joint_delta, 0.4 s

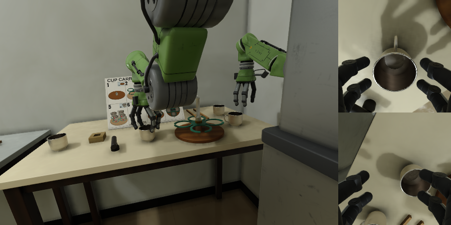R joints 4 -17 46 87 113 157 -13, 435 -224 910, 0 1 -100, -52 86 1, 72, tips 18 -44 147, 18 44 147, -18 43 147, -18 -43 147. L joints 9 -18 39 88 126 141 160, 422 252 862, 0 0 -100, -73 -69 0, 72, tips 19 44 146, 18 -44 147, -18 -44 147, -18 43 147. Torso joints 765. Base. Camera -211 277 1080, 95 -19 -26, -22 -97 -8

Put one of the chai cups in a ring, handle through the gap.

R500500500500500500500501t500500500i500500500m500500500r500500500 L499506479502518475519501t500500500i500500500m500500500r500500500 B500500500
